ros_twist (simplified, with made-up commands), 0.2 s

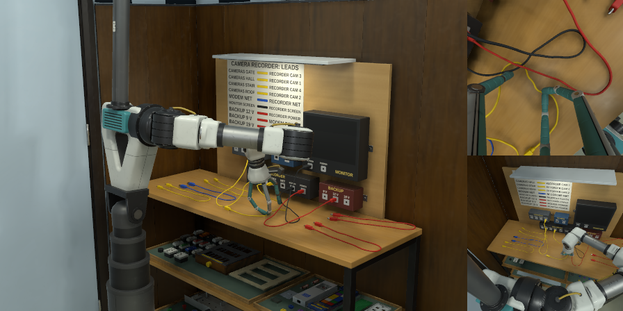R 490 -189 10, 27 3 -96, -96 -10 -27, 48, tips 0 -83 199, 3 -4 198, -4 2 196. Base. Camera -1025 -1635 717, 66 71 -23, 73 -68 -1

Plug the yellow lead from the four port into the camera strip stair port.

twist: {linear: {x: 0.000, y: 0.000, z: 0.000}, angular: {x: 0.00, y: 0.00, z: 0.00}}
gripper: {position: 0.063}
thumb: {thumb_x: 0.000, thumb_y: 0.000, thumb_z: 0.000}
index: {index_x: 0.000, index_y: 0.000, index_z: 0.000}
middle: {middle_x: 0.000, middle_y: 0.000, middle_z: 0.000}
cmd_vel: {linear: {x: 0.000, y: 0.000}, angular: {z: 0.00}}
